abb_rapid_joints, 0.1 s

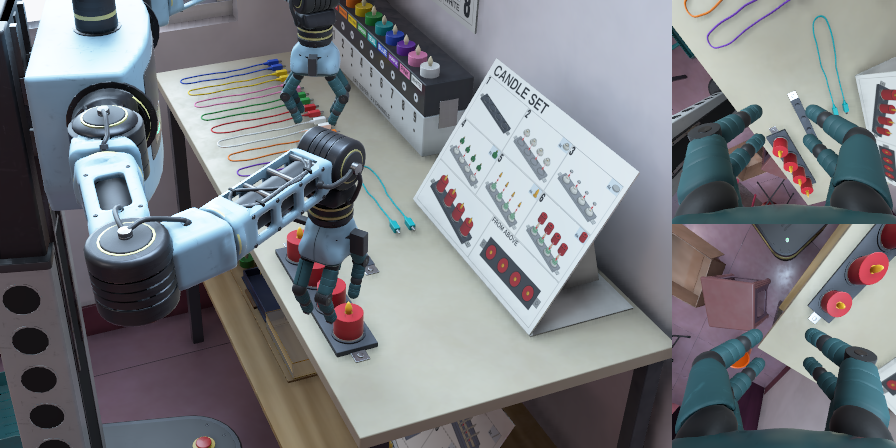R joints 91 88 -88 132 92 -92 -8, 350 -320 161, 0 0 -100, 62 78 0, 43, tips 19 -30 131, 19 30 131, -19 30 132, -19 -30 131. L joints 90 53 -80 123 -85 97 57, 388 160 194, 0 -1 -100, 97 -23 0, 44, tips 19 30 131, 19 -30 130, -19 -30 130, -19 30 131. Torso joints 678. Base. Camera 207 -1400 1015, 11 82 -56, 99 -14 0
T_ROB_R: MoveAbsJ [90.9,88.0,-87.7,131.6,92.2,-92.2,-7.8], vmax, fine, tool0;
T_ROB_R: g_MoveTo 43.4;
T_ROB_R: Set_thumb [18.5,-29.8,131.0];
T_ROB_R: Set_index [18.6,29.8,131.5];
T_ROB_R: Set_middle [-18.6,30.4,131.6];
T_ROB_R: Set_ring [-18.6,-30.3,131.4];
T_ROB_L: MoveAbsJ [89.7,52.6,-80.4,122.9,-85.1,97.5,57.4], vmax, fine, tool0;
T_ROB_L: g_MoveTo 43.9;
T_ROB_L: Set_thumb [18.8,29.9,131.0];
T_ROB_L: Set_index [18.6,-30.2,130.5];
T_ROB_L: Set_middle [-18.6,-29.6,130.4];
T_ROB_L: Set_ring [-18.6,30.3,130.8];
Set_torso [678.4];
Set_base [0.0,0.0,0.0];

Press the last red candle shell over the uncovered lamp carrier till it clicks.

T_ROB_R: MoveAbsJ [90.9,88.0,-87.7,131.6,92.1,-92.2,-7.8], vmax, fine, tool0;
T_ROB_R: g_MoveTo 43.8;
T_ROB_R: Set_middle [-18.6,30.3,131.7];
T_ROB_R: Set_ring [-18.6,-30.7,131.3];
T_ROB_L: MoveAbsJ [89.2,55.9,-80.4,122.4,-85.6,97.8,53.5], vmax, fine, tool0;
T_ROB_L: g_MoveTo 44.2;
T_ROB_L: Set_index [18.6,-30.5,130.5];
T_ROB_L: Set_middle [-18.6,-29.8,130.5];
T_ROB_L: Set_ring [-18.6,30.4,130.8];
